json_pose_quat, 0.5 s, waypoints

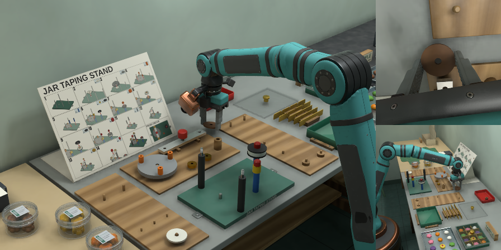R 798 -248 21, 0 0 -100, -100 5 0, 52. Base. Camera -201 1247 997, 52 -71 -48, -81 -59 0
{"arm": {"position": [0.798, -0.248, 0.021], "rotation": [0.001, -0.691, 0.723, 0.000], "gripper": 0.052}, "base": [0.000, 0.000, 0.000]}

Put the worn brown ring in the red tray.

{"arm": {"position": [0.844, -0.314, 0.096], "rotation": [0.002, -0.742, 0.670, 0.001], "gripper": 0.041}}
